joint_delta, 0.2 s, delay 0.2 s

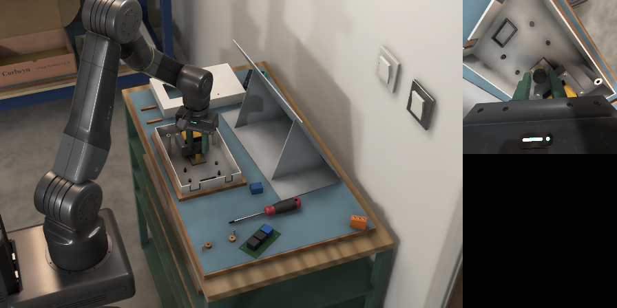R joints -39 38 96 0 46 168, 447 232 81, -1 -1 -100, -78 62 0, 32. Torso joints 423. Base. Camera 19 -1194 1370, 26 70 -66, 94 -34 1

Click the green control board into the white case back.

R504473500497523495500 B500500500
